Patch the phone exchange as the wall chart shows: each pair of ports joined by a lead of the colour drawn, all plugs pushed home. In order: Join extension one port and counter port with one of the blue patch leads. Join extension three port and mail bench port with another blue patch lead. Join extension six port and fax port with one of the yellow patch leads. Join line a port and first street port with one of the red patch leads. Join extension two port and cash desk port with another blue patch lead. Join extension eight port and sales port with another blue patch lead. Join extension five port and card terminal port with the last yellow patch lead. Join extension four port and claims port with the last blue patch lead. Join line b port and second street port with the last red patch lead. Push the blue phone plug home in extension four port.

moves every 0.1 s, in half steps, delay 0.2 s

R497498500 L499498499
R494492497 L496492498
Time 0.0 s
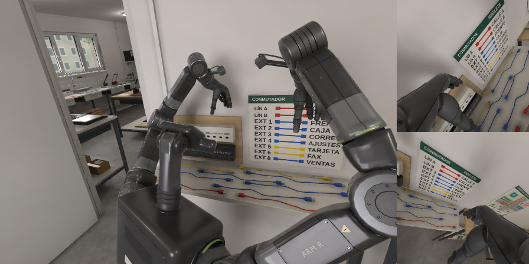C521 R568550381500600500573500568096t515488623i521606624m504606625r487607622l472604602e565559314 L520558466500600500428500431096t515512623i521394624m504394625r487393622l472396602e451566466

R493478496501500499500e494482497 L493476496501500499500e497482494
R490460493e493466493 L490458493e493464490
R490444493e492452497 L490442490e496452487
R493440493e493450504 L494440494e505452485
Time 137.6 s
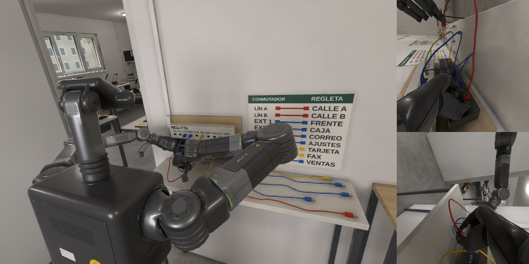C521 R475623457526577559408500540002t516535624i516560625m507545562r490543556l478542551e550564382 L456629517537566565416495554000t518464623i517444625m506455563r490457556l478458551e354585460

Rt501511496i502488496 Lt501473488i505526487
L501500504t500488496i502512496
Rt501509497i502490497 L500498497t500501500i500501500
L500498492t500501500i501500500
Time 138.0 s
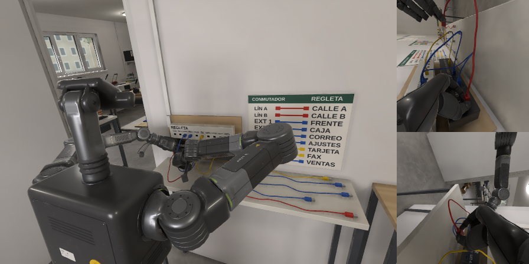C521 R475623457526577559408500540002t516535624i516559626m507545562r490543556l478542551e550564382 L456629517537566565416495554001t519464623i516443625m506455563r490457556l478458551e355585460

L499498484t500501500i500500499
Rt500510497 L498498486t500501499i500499499
L497496489t500501499i499498499
Lt500501499i499497500
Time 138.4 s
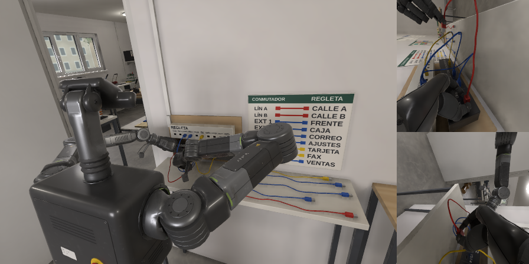C521 R475623458526577559408500540002t516535624i516559626m507545562r490543556l478542551e550564382 L456629516537566565415495553005t518468624i516441625m506455563r490457556l478458551e353585459

Li500498500
hold
Lm500500502r500501501l500501501
Lt498500501i499499500r500501502l500500503
L500498497500498500500t498501501m500501507r500502506l500501504
Rt501509498 L500498497500490497500m500501504r500501504l501502506
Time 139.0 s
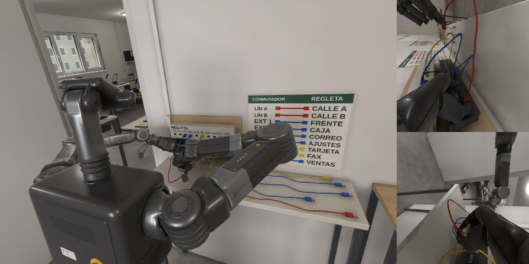C521 R475623457526577559408500540002t515535624i516560626m507545562r490543556l478542551e550564382 L455629515537566565416495553008t518469623i516438625m506455563r490458556l478458551e353585459

L500500497499484496500t499500501m500501507r501502504e496480498
L500500494497480494500t499500500m500500505r501502503l501501502
Rt502509497 L500500494496482493500t499500500m500500505r500501503l500500502
Rt502508497i501491497 Li500500501l500500502
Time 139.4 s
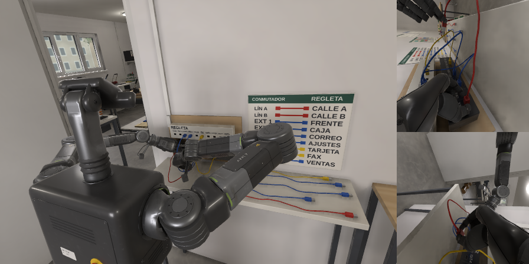C521 R475623457526577559408500540002t515535624i516560626m507545562r490543556l478542551e550564382 L455629516535566567413496549009t516470624i515437625m506456568r490459561l478460556e352583459

hold
Rt501508498 L500496497r500499501
Rt501509497 Lr500499501
Rt500510497i501490497 Lt499499500i500503499m500500501r500499502
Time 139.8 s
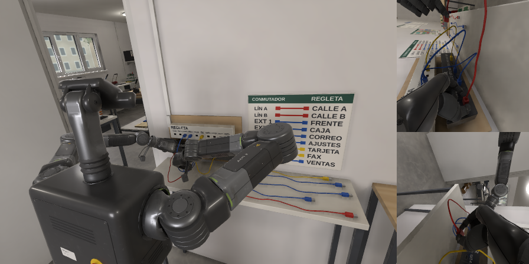C521 R475623457526577559408500540003t516535624i516559626m507545562r490543556l478542551e550564382 L455629515531566569409500541009t515470624i515436626m507457574r490461564l478461559e352580459

Rt501510497 Lt500496500i501507499
Lt500496500i501506500r500500501
Lt500496500
Lt500497499i500503499
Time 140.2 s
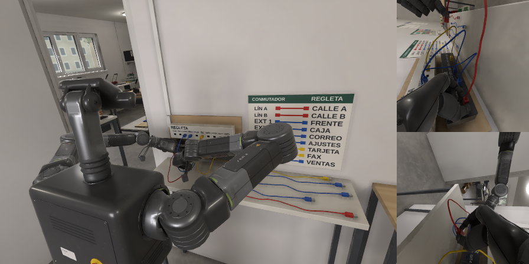C521 R475623457526577559408500540003t515535624i516559626m507545562r490543556l478542551e550564382 L455629515531566569409500541006t515469624i516439625m507457574r490460566l478461559e351580459

Lt501484494i502516493m500500497r500500498l501500498
Lt503472488i505527486r500500497
Lt504468485i507532483m500500497l501500497
Li506531483m500500497r500500497
Lt504468485m500500497r500500497l501500498
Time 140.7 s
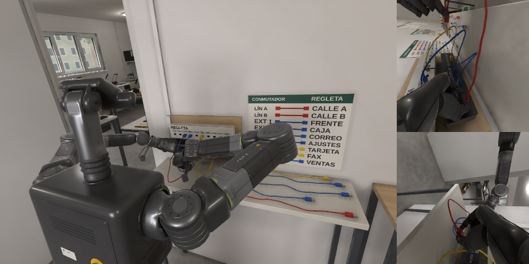C521 R475623457526577559408500540003t516535624i516559626m507545562r490543556l478542551e550564382 L455629515531566569409500541002t515466624i516442625m507456572r490460565l479461558e352580459

Lm500500497r500500497l501500498
Rt501509498i502491497 Li506531483m500500497r500500497l500500498
hold
L501498499m500500497r500499497l500500498
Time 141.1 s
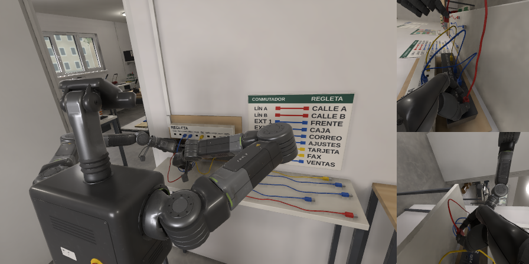C521 R475623457526577559408500540003t516535624i516559626m507545562r490543556l478542551e550564382 L455629515531566569409500541001t515465624i517442625m507456569r490460561l479460555e352580459

L501498501
L503498506m500500497r500499498l500499498
Rt500508497 L505498511
Ri500492497 L507500516m500499498r499499499l500499499
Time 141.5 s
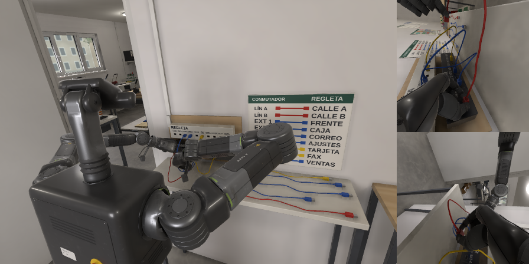C521 R475623457526577559408500540003t516535624i516560626m507545562r490543556l478542551e550564382 L455629515531566569409500541001t515465624i516443625m507456566r490459558l479460553e352580459

L507500519
Ri501491497 L504500516
Rt501510497i502489497 Lr500499499l500499499
Rt501511496i502488496
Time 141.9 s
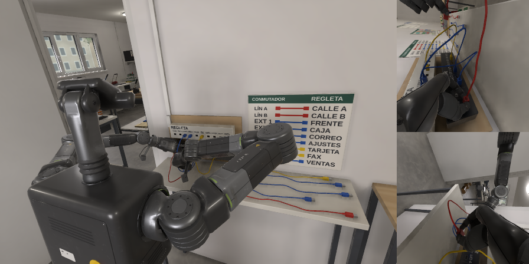C521 R474623457526577559408500540003t515535624i516560625m507545562r490543556l478542551e550564382 L456629516531566568409500542001t516465623i516442625m507455563r490458557l478459552e353581459

hold
Rt501511497
L503500511t501481493i503520492
Rt501512497 L501500507t500497499i500504499
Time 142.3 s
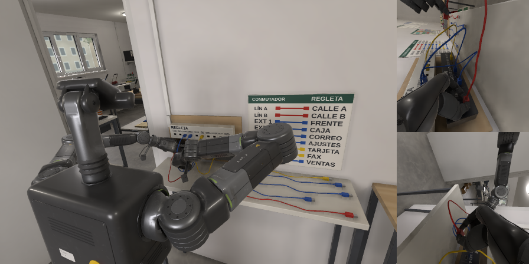C521 R474623457526577559408500540002t515535624i516559625m507545562r490543556l478542551e550564382 L456629516531566568409500542001t517465623i516442625m507455563r490458556l478458551e353582459

L500498503t500501500i500499500
L499498499t500501500i500499500
Rt501510497i501489497 L499498493t500502500i500499500
Ri501490497 L497498491t500502500i500498500
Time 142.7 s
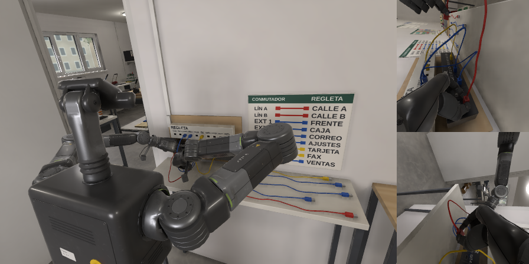C521 R475623457526577559408500540002t515535624i516559625m507545562r490543556l478542551e550564382 L456629517531566569409500541004t517467624i516440625m507455563r490458556l478458551e353581459

Rt501509497
Ri501491497 L499496496
Rt501508497
Lm500500502r500502502l500501501
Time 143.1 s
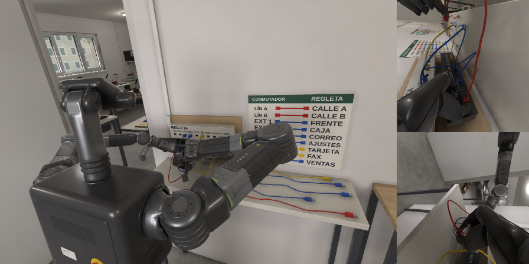C521 R475623457526577559408500540002t515535624i516560626m507545562r490543556l478542551e550564382 L455630516531566569409500541007t516469624i516438625m507455563r490458556l478458551e352581459

Lt499501500i500499500m500500504r500502506l501502505
Lm500501504l500501504
Rt501510497i502490497 L500492494i500499500m499501507l501502504
L497486491r500500502l501502503
L492476483t499500501i499499500m500500505r500500502l501501503e489476494
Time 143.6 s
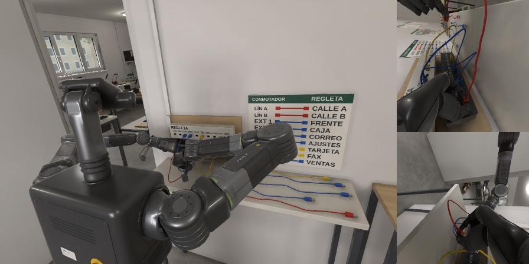C521 R475623457526577559408500540003t515535624i516559626m507545562r490543556l478542551e550564382 L455629516531566569409500541008t516470624i516437625m507456567r490460561l478460555e352581459

Ri501489496 L484466471m500500502r500500502e478466488
L470454454500498500500m500500502r500500502e457466478
R499496499 L455454438m500500502r500500502l500500501e443472469
R490484507 L438456435499496501500r500500502l500500501e432482460
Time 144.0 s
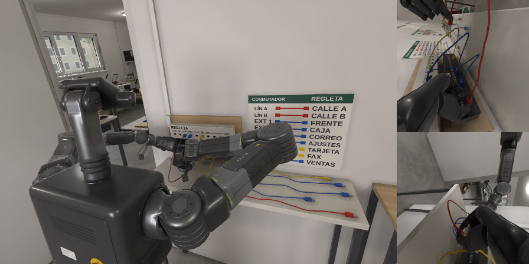C521 R475623457526577559408500540003t515535624i516559626m507545562r490543556l478542551e550564382 L454625513531566569409500541009t515470624i515436625m506456573r490460564l479461558e349577457

R480468519t501511497 L424460440496492501500l500500501e422488450
R467450535 L408468452491484503500
R455430548 L398468465490478501500
R446422554 L388472472489476503500
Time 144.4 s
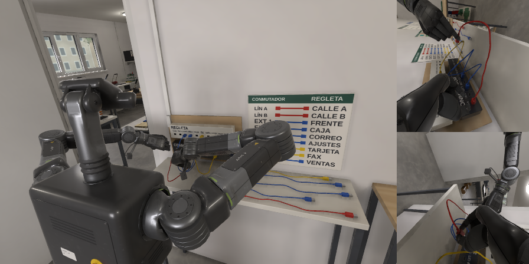C521 R473621459526577559408500540003t515534624i516559625m507545562r490543556l478542551e548562384 L442617501528566569408500538009t515470625i515436625m506457574r490460566l479461559e335572449

R445418555 L387472475487474504500
R448418555t501513496i502487496e434448532 L390472475487474504500
R452422557t502516495i503485495 L394472476489476505500
R466442560t502518493i503482493 L413478481490480504500
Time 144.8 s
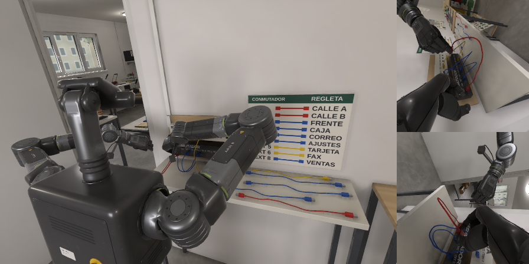C521 R463606470526577558409500540002t515535624i516559625m507545562r490543556l478542551e537552391 L419612495517572568403501523009t515470625i515436625m506457574r490460566l479461559e319575435

R484468565499500501500t502519493i503481492 L438482487494486503500
R507498571t502519492i503479491 L468490492496492501500
R521516574497500503500t503520492
R528528576497500503500i504480492 L500498500499498501500
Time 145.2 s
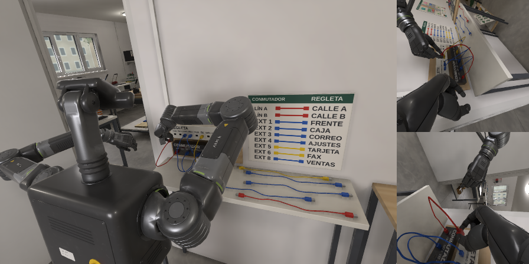C521 R455594483526577558409501540002t515536624i516559625m507545562r490543556l478542551e526547398 L401607491506576565400500509009t515470625i515436625m506457574r490460566l479461559e310580423

R529528574497500503500i504479491e478546532 L501498499
R523524561499500501500e474538530
R516516546499500501500e478528521
R509506524e486518514
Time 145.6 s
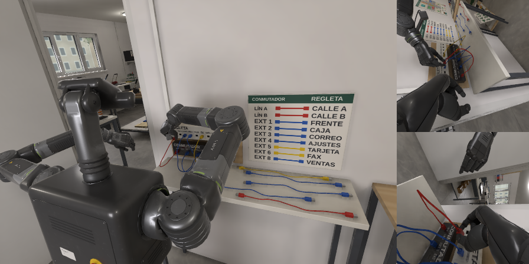C521 R459599496525579556409500540001t515536624i516559625m507545562r490543556l478542551e522556405 L399607491504577564400500507009t515470625i515436625m506457574r490460566l479461559e310581422

R505500509t502518494i503481493
R503498500t501512496i502488496
Rt501508498i501492498
hold
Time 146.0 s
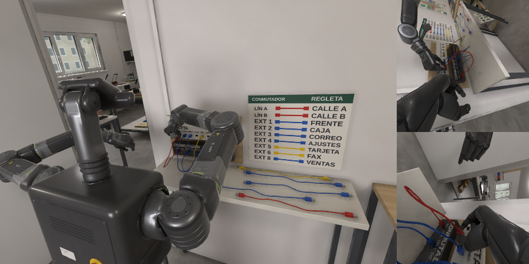C521 R462602505524580555409500540002t515535624i516559625m507545562r490543556l478542551e519560408 L399607491504577564400500507009t515470625i515436625m506457574r490460566l479461559e310581422

R500498497t501508498
Rt501507498i501492497
Rm500500501
Rt501506498i501493498
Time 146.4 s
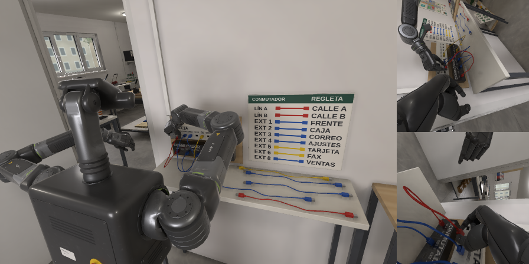C521 R462602505524580555409500540003t515535624i516560626m507545562r490543556l478542551e519560408 L399607491504577564400500507009t515470625i515436625m506457574r490460566l479461559e310581422

Rt501508498i501492498l501500501
R502496496t501509497i501491497
hold
hold
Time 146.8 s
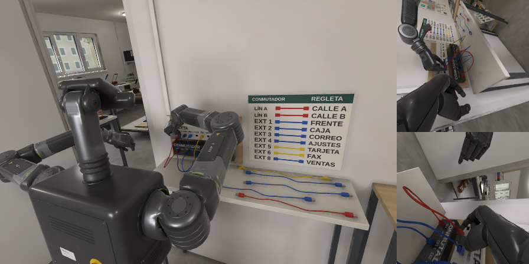C521 R462602505524580555409500540003t515535624i516559626m507545563r490543556l478542551e518560408 L399607491504577564400500507009t515470625i515436625m506457574r490460566l479461559e310581422

R503498497
Rt502510497i502490497
R501498499t502514495i502486495
R503496503501500501500t502515495i502485495
R501498507503500503500l500500499
R503498511503500506500
R501498513
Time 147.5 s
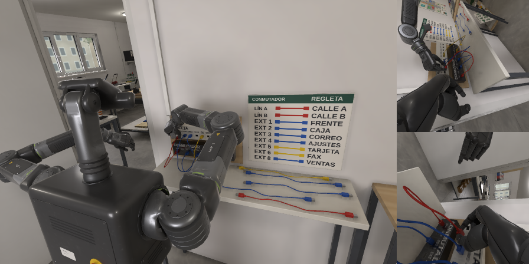C521 R462602506524580555409500540002t515535624i516559625m507545563r490543556l478542551e519561408 L399607491504577564400500507009t515470625i515436625m506457574r490460566l479461559e310581422

R503498511
R501500510
R503500509503498500500
R504498507503496500500
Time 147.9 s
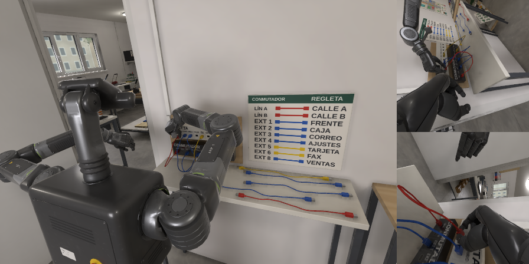C521 R462602509522580556409497540002t515535624i516559626m507545563r490543556l478542551e518563409 L399607491504577564400500507009t515470625i515436625m506457574r490460566l479461559e310581422

R508496506506494497500t502516495i503484494
R511494506506494497500t501520493i503480492
R514494506507494499500t501523491i504477490
R514496506504494499500t501526488i505473487
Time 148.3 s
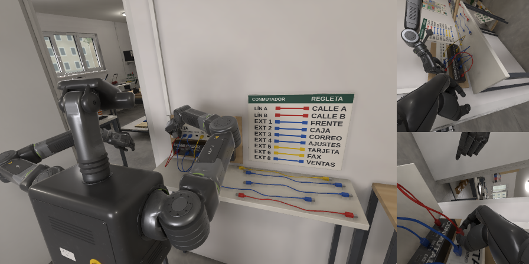C521 R462602510521579558408497538002t516535624i516559625m507545563r490543556l478542550e517565410 L399607491504577564400500507009t515470625i515436625m506457574r490460566l479461559e310581422

Rt502529486i506470485
Rt502531484i504467482
Rt502531485
hold
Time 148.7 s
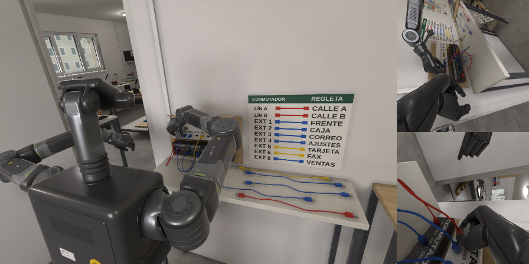C521 R463601511519577561406497534001t517536624i518559626m507545563r490543556l478542550e518566410 L399607491504577564400500507009t515470625i515436625m506457574r490460566l479461559e310581422

hold
hold
R507496502503502500500
hold
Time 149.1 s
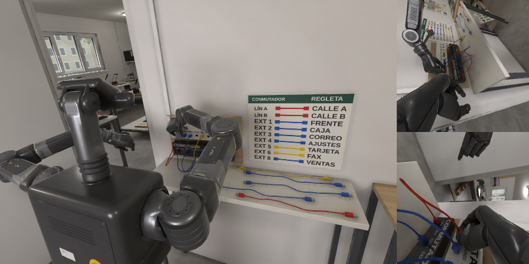C521 R463601511519577561406497534001t517536624i517559625m507545563r490543556l478542550e518566410 L399607491504577564400500507009t515470625i515436625m506457574r490460566l479461559e310581422

R508498503504500499500
R508498506507500496500
R512500510510500496500
R515500513513502496500
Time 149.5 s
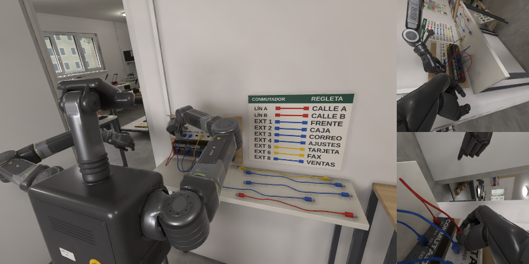C521 R463601511519577561406497534001t517536624i517559625m507545563r490543556l478542550e518566410 L399607491504577564400500507009t515470625i515436625m506457574r490460566l479461559e310581422

R518500516511502497500
R519500517509502497500
R518500516
Rt500530485
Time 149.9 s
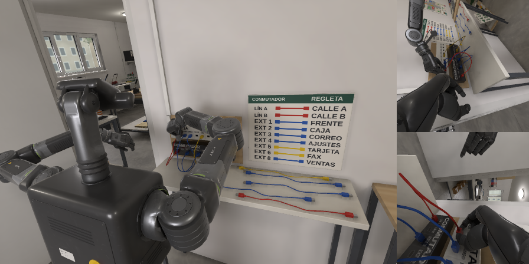C521 R464601512521572566406497534000t517536624i517559625m507545563r490543556l478542550e519566409 L399607490504577564400500507009t515470625i515436625m506457574r490460566l479461559e310581422

hold
hold
R512500510t499519492i503479491
R507500504t500503499i501496499
R503500500t500499500i500501500e499490499
